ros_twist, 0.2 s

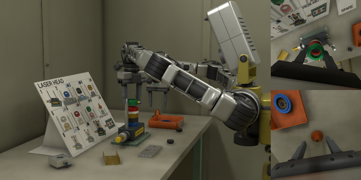R 504 -416 73, 0 0 -100, 100 -1 0, 66. L 491 10 166, 0 0 -100, -59 -81 0, 54. Base. Camera -50 1498 441, 33 -93 -14, -94 -33 0

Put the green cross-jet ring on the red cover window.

right_twist: {linear: {x: 0.011, y: -0.035, z: -0.013}, angular: {x: 0.00, y: 0.00, z: 0.00}}
right_gripper: {position: 0.066}
left_twist: {linear: {x: 0.000, y: 0.000, z: 0.000}, angular: {x: 0.00, y: 0.00, z: 0.00}}
left_gripper: {position: 0.044}
cmd_vel: {linear: {x: 0.000, y: 0.000}, angular: {z: 0.00}}
